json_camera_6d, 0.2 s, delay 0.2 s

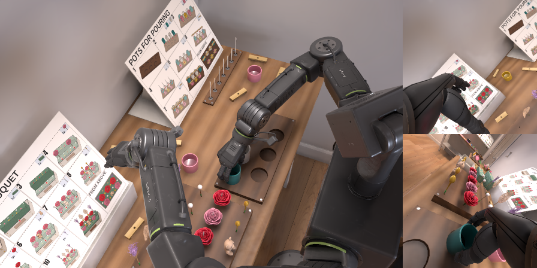R 93 112 1323, 2 57 82, -69 60 -40, 54, tips 12 4 105, 20 71 105, 5 71 106, -9 36 47, -19 35 43. L -156 78 1019, 4 59 80, 83 43 -36, 81, tips 13 10 103, 18 -89 104, 3 -90 105, -11 -90 102, -24 -88 86. Base. Camera 1993, -4 -59 -81
{"right": {"position": [0.093, 0.112, 1.323], "rotation": [0.719, 0.561, -0.410, -0.694, 0.597, -0.402], "gripper": 0.054, "thumb": [0.012, 0.004, 0.105], "index": [0.020, 0.071, 0.105], "middle": [0.005, 0.071, 0.106], "ring": [-0.009, 0.036, 0.047], "little": [-0.019, 0.035, 0.043]}, "left": {"position": [-0.156, 0.078, 1.019], "rotation": [0.557, -0.681, 0.475, 0.830, 0.429, -0.357], "gripper": 0.081, "thumb": [0.013, 0.010, 0.103], "index": [0.018, -0.089, 0.104], "middle": [0.003, -0.090, 0.105], "ring": [-0.011, -0.090, 0.102], "little": [-0.024, -0.088, 0.086]}, "base": [0.000, 0.000, 0.000]}

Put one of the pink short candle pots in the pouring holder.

{"right": {"position": [0.095, 0.070, 1.283], "rotation": [0.695, 0.576, -0.431, -0.719, 0.576, -0.390], "gripper": 0.068, "thumb": [0.013, -0.001, 0.105], "index": [0.020, 0.079, 0.105], "middle": [0.005, 0.080, 0.106], "ring": [-0.008, 0.034, 0.053], "little": [-0.018, 0.033, 0.048]}, "left": {"position": [-0.156, 0.078, 1.018], "rotation": [0.557, -0.681, 0.475, 0.830, 0.429, -0.357], "gripper": 0.081, "thumb": [0.013, 0.010, 0.103], "index": [0.018, -0.089, 0.104], "middle": [0.003, -0.090, 0.105], "ring": [-0.011, -0.090, 0.102], "little": [-0.024, -0.088, 0.086]}, "base": [0.000, 0.000, 0.000]}
